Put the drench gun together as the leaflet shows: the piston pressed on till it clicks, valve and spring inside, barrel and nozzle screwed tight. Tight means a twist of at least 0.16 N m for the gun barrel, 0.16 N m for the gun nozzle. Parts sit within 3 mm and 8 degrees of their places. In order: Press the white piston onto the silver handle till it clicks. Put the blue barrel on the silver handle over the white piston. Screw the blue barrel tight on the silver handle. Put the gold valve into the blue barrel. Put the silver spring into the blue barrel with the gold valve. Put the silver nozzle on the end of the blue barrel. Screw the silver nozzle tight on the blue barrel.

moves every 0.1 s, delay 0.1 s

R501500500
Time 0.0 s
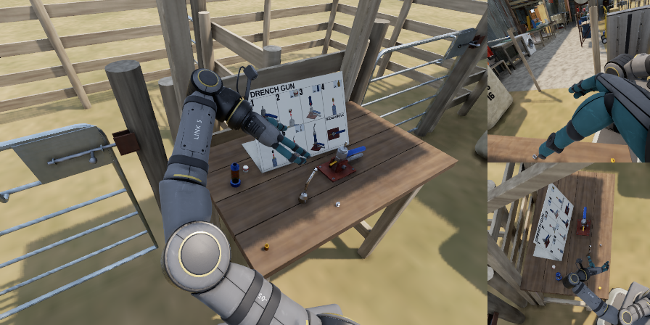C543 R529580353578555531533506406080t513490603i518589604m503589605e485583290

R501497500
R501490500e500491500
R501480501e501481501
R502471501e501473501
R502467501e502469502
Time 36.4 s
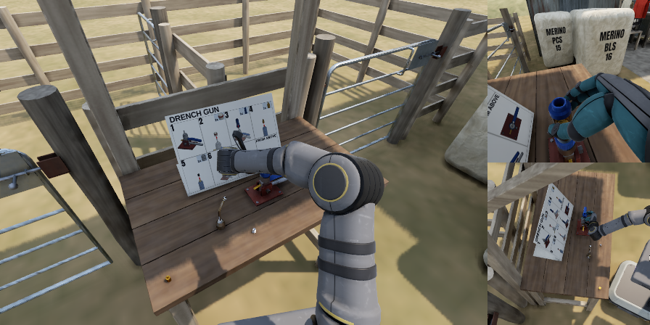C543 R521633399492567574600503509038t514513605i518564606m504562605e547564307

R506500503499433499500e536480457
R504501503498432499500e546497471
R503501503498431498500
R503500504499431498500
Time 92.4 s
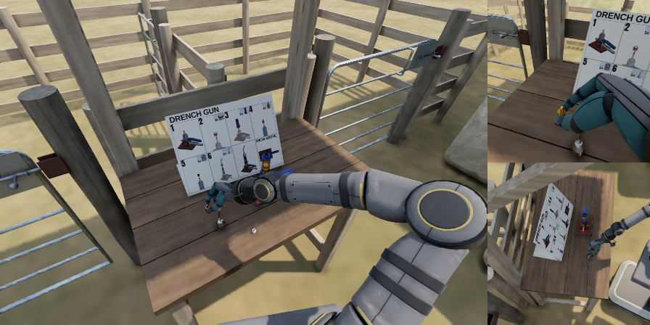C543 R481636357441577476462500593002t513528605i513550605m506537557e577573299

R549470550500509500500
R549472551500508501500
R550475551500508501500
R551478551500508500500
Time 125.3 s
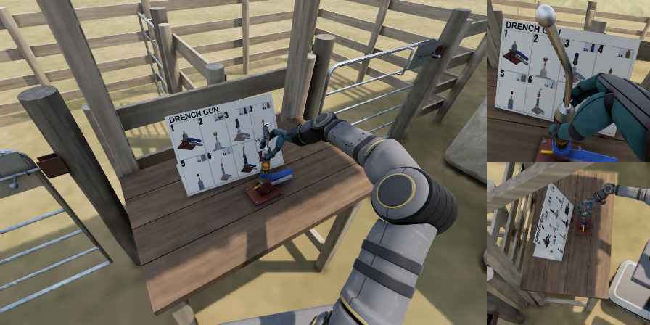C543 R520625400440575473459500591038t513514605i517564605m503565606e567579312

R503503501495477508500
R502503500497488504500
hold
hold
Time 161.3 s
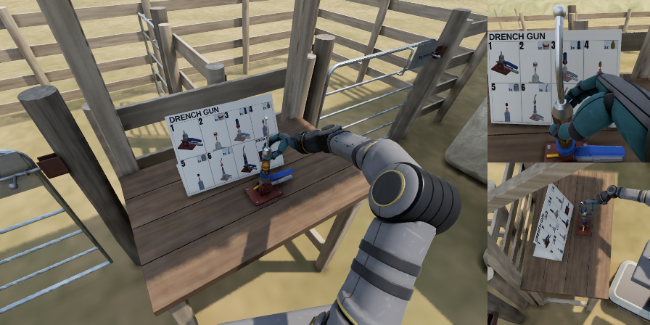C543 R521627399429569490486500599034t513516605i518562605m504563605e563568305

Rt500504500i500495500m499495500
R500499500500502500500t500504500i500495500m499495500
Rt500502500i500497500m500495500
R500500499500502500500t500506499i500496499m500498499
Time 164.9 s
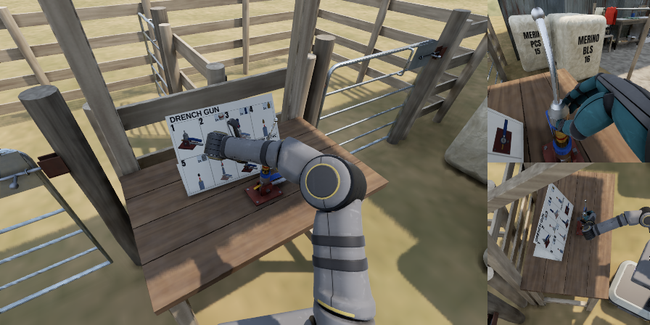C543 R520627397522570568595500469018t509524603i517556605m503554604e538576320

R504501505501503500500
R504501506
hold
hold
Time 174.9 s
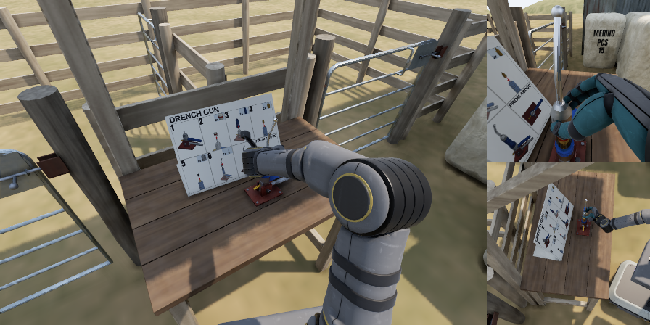C543 R521627398475569567594500535028t513518604i518559605m504559605e543557298

Rt500498500i500495500m500495500
R501500501500502500500t500499500i500499500m500499500
R500500500500507500500t501512497i500494498m500497498
R499500500500512500500t502526492i500487495m500494497
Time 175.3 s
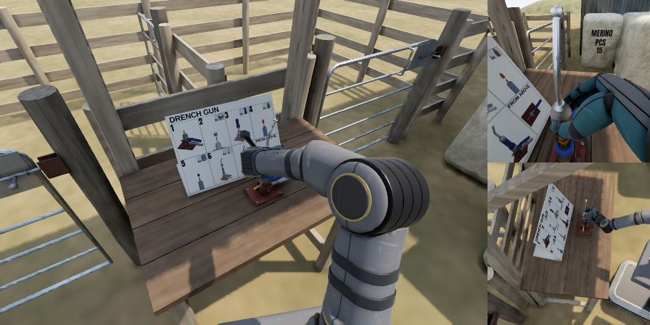C543 R521627398477569568595500533026t513518604i518557605m504556605e543557298

R498499500500520500500t503533487i499481493m500491496
R498499500500525500500t503531488
R498499500500529500500i499481493m500490497
R498500500500530500500t506529489
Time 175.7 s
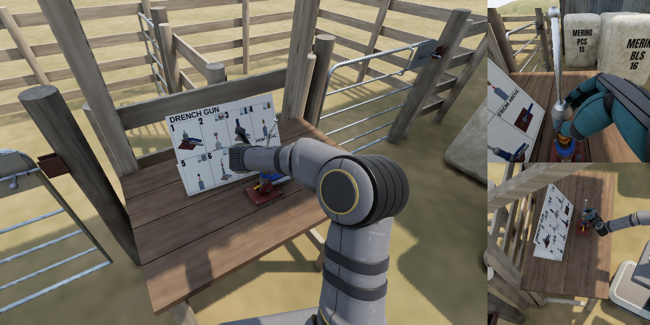C543 R521627398496569572600500505022t509522603i517556605m503556605e540561304

R498500500500531500500i500480493m501489496
R498501500500530499500t509529489
R499501501500529499500
R499501502500526499500
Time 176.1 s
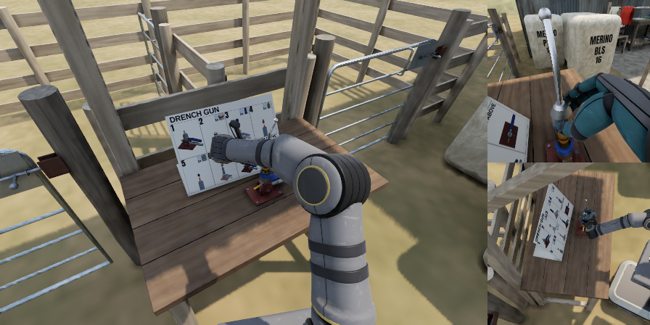C543 R521627398516570570597500477020t507523603i519556605m504555605e534569313

R500501503500518499500t512528489i498480492
hold
R503501504501504500500
hold
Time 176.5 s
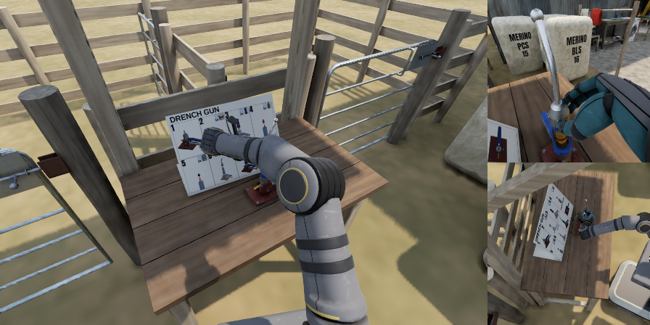C543 R520627398527570566593500462018t507524603i518556605m504554605e530573317

Rt514527489i499479491
hold
Rt508514496i498489496m500496498
Rt499500500i499500500m500500501
Rt499499500i499501500m500501500
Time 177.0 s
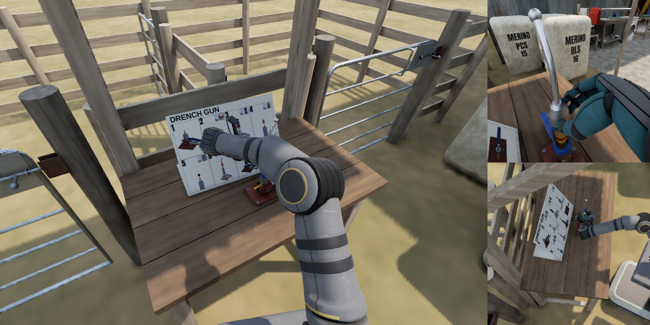C543 R520627398527570566592500462019t507523603i519557605m504554604e530573317

R503501504t500499500i499502500m500502500
Rt502499500i499502500m500503500
Rt502499500i499503500m500503500
R501498500t505493501i500508500m500510500
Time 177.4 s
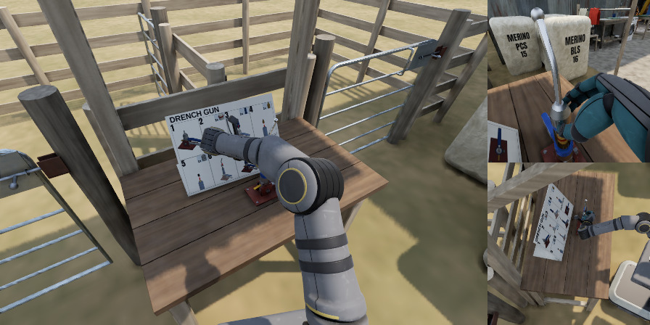C543 R521627398528569566592500461026t506519603i518559605m504557605e530574317

R499493496t507486501i500513500m500514500
R496485489t508483501i500512500m500514501
R493476482t504490501
R490467474t501497500m500504500
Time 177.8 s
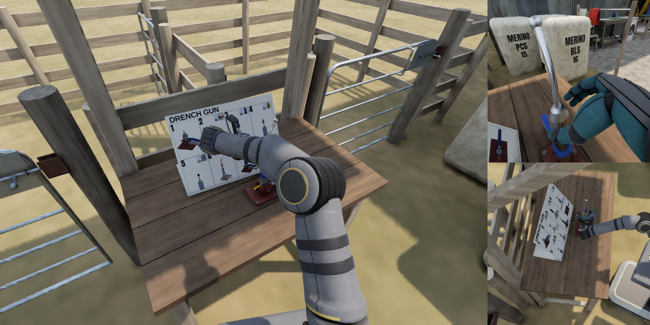C543 R520624395527569567592500462055t513504604i518572606m504572606e530571315

R487458468
R485454464
R485454464
R487459468
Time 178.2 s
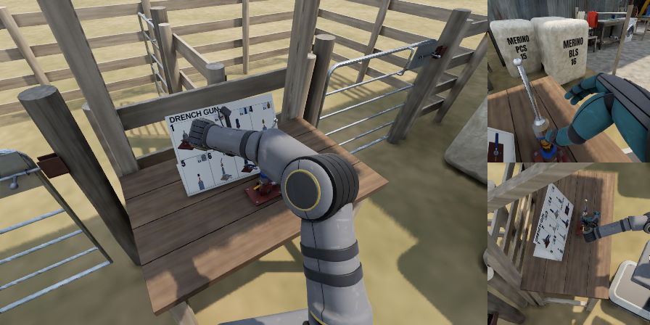C543 R515610385527569567593500462055t513505604i518573606m504573605e530563306

R490466474e502487482
R493475481
hold
hold
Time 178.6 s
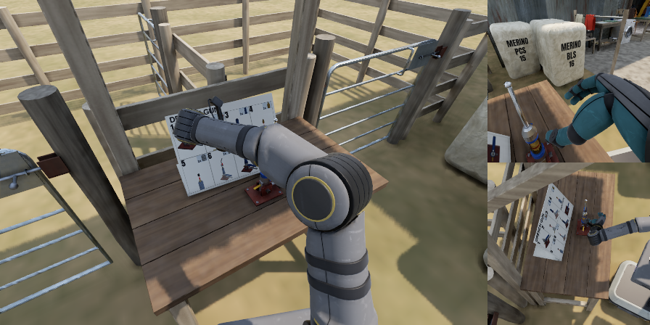C543 R512601377527569567592500462055t513505604i518573606m504573605e531559301

R500498499
hold
hold
hold
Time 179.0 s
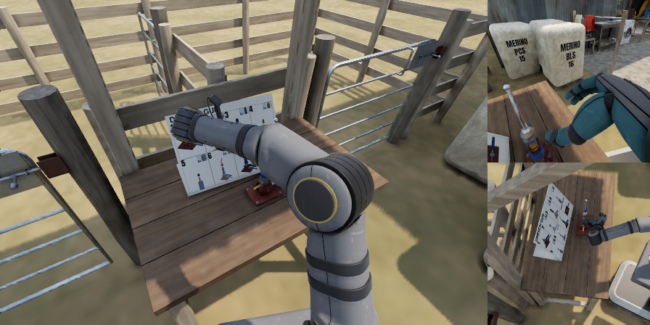C543 R512600377528569567592500462055t513505604i518573606m504573605e531559301

hold
hold
hold
hold
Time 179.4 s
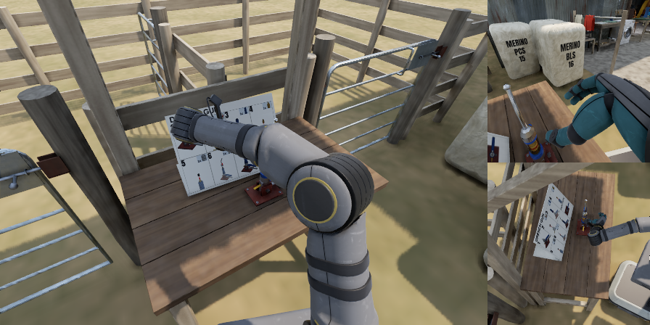C543 R512600377528569567592500462055t513505604i518573606m504573605e531559301

done
